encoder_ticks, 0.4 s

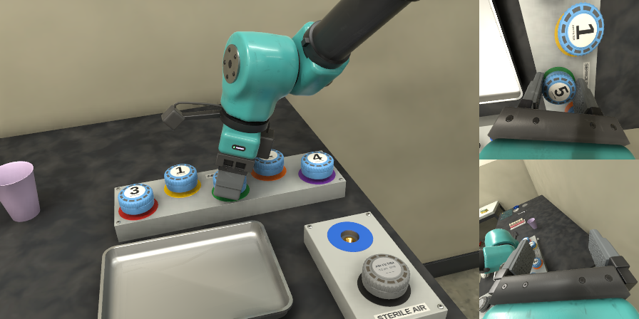R joints 0 7 142 7 -52 161, 522 -341 307, 99 -5 -15, -6 -99 -8, 94. L joints -29 63 83 -44 38 -116, 720 -104 55, 27 1 -96, 3 -100 0, 51. Camera 624 459 442, 12 -84 -53, -99 -10 -6
2051,2125,3662,2128,1460,3877,94,1716,2765,2996,1550,2478,730,51

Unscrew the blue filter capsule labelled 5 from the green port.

2051,2125,3662,2128,1460,3877,94,1697,2815,2891,1584,2662,1221,41
